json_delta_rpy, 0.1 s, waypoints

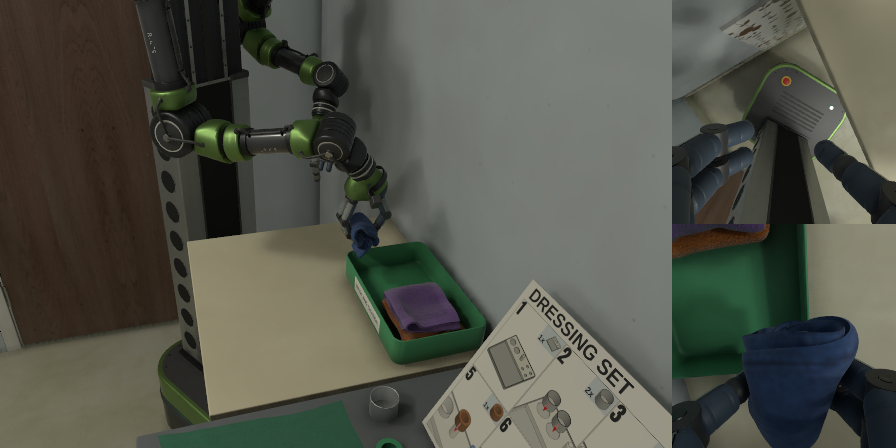R 463 -19 944, -1 0 -100, -51 -86 1, 23, tips 0 -21 145, 12 20 146, -12 20 146. L 172 158 937, 0 0 -100, 42 -91 0, 46, tips 0 32 146, 12 -31 146, -12 -31 147. Base. Camera 1097 -832 1564, -57 65 -50, 74 67 2

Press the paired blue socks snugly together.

{"right": {"position": {"x": 35.9, "y": 20.5, "z": -5.3}, "rotation": {"roll": 0.1, "pitch": -0.8, "yaw": 0.8}, "thumb": {"thumb_x": 0.0, "thumb_y": 0.3, "thumb_z": -0.1}, "index": {"index_x": 0.0, "index_y": -0.1, "index_z": -0.1}, "middle": {"middle_x": 0.0, "middle_y": -0.2, "middle_z": -0.1}}, "left": {"position": {"x": -0.1, "y": -0.1, "z": 0.0}, "rotation": {"roll": 0.3, "pitch": -0.2, "yaw": -0.3}, "thumb": {"thumb_x": 0.0, "thumb_y": 0.1, "thumb_z": 0.0}, "index": {"index_x": 0.0, "index_y": -0.1, "index_z": -0.1}, "middle": {"middle_x": 0.0, "middle_y": -0.5, "middle_z": -0.1}}, "base": {"forward": 0.1, "left": 0.2, "turn_left": 0.0}}
